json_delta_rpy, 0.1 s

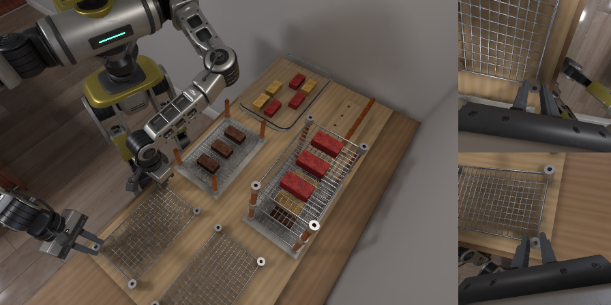R 478 -311 51, 38 32 -87, 65 -76 0, 20. L 400 -75 48, -1 0 -100, -95 -32 1, 21. Base. Camera 840 -101 828, -44 28 -85, 56 83 -1

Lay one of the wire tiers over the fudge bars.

{"right": {"position": {"x": 0.2, "y": -0.3, "z": 17.1}, "grip": 0.00}, "left": {"position": {"x": -0.4, "y": 0.3, "z": 17.0}, "grip": 0.00}}
